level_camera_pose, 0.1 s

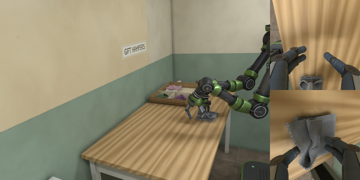R 471 669 1468, 23 89 40, 45 -46 77, 46, tips 0 -32 145, 12 31 146, -12 31 147. L 337 602 1265, 0 100 0, -83 0 55, 43, tips 0 31 145, 12 -29 147, -12 -29 147. Base. Camera 1500, -2 29 96, 100 8 0
R618667617523589540545454577046t500500500i500500500m500500500 L584651566500600500417500555043t500500500i500500500m500500500 B500500500

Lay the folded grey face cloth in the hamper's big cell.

R617667615515595526548470582046 L584651566500600500417500555042
